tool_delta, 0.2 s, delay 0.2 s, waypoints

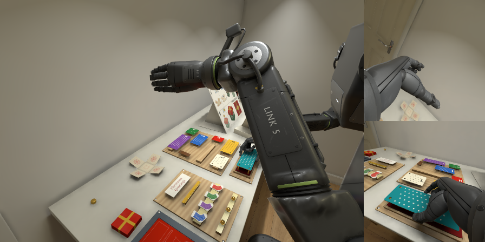R 305 450 614, -30 84 -45, -84 -1 54, 37, tips 12 5 104, 12 73 105, 5 37 60, -8 34 53, -18 33 48. L -20 73 442, -29 27 92, 96 1 30, 81, tips 13 10 103, 18 -89 104, 3 -89 105, -11 -90 102, -24 -88 86. Base. Camera 1296, 1 42 91, 100 -2 0

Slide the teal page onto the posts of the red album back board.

R501499504499501500485t500504500i500497500m500500501r500500500l500500500 L500500500500500500500 B500500500
